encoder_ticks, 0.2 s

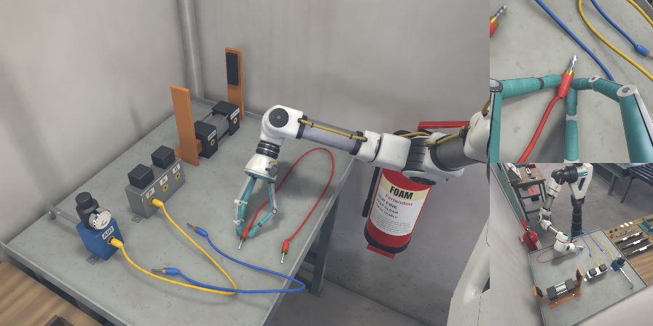R joints 15 38 -14 98 86 -89 9, 488 -182 12, -4 73 -68, 98 17 11, 6, tips 0 -21 198, 4 1 200, -2 2 199. Torso joints 448. Base. Camera 162 332 763, 39 -65 -65, -87 -50 -2
2223,2477,1883,3169,3023,1037,2154,6,0,-21,198,4,1,200,-2,2,199,448,0,0,2048

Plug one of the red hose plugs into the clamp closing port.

2223,2477,1883,3168,3022,1038,2153,44,0,7,188,-34,-20,176,34,-19,177,448,0,0,2048
